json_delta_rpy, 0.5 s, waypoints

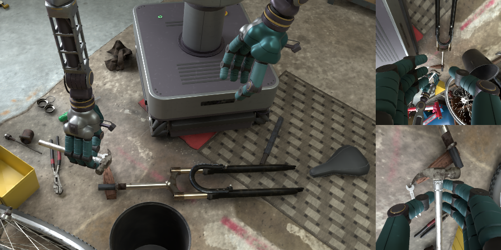R 414 -517 96, 26 -2 -97, 81 -54 23, 14, tips 0 -23 231, 37 20 235, 0 19 234, -37 19 234. L 502 -16 512, 0 -28 -96, 100 -7 3, 58, tips 0 45 232, 37 -42 234, 0 -42 235, -37 -41 234. Camera 1372 -420 1402, -62 18 -76, 20 98 7

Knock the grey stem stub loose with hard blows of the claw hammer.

{"right": {"position": {"x": -1.1, "y": 1.0, "z": 12.1}, "rotation": {"roll": 0.5, "pitch": 0.4, "yaw": 0.1}, "grip": 0.00, "thumb": {"thumb_x": 0.0, "thumb_y": 17.6, "thumb_z": -7.5}, "index": {"index_x": 0.0, "index_y": -9.7, "index_z": -3.5}, "middle": {"middle_x": 0.0, "middle_y": -8.4, "middle_z": -2.9}, "ring": {"ring_x": 0.0, "ring_y": -9.0, "ring_z": -3.2}}, "left": {"position": {"x": 0.1, "y": 0.2, "z": 0.1}, "thumb": {"thumb_x": 0.0, "thumb_y": 0.9, "thumb_z": -0.6}, "index": {"index_x": 0.0, "index_y": -0.5, "index_z": -0.2}, "middle": {"middle_x": 0.0, "middle_y": -0.4, "middle_z": -0.3}, "ring": {"ring_x": 0.0, "ring_y": -0.4, "ring_z": 0.1}}}
